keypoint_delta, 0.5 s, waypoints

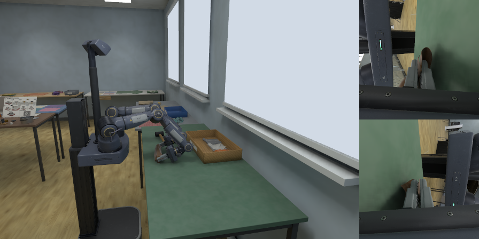R -146 656 1418, -92 38 -13, -37 -93 -6, 4. L -179 656 1657, -92 38 -13, 37 93 5, 4. Base. Camera 688, 0 25 97, 100 0 0

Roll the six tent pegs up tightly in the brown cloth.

R505499501505507501507516501 L506499502503506500505515500 B500500500
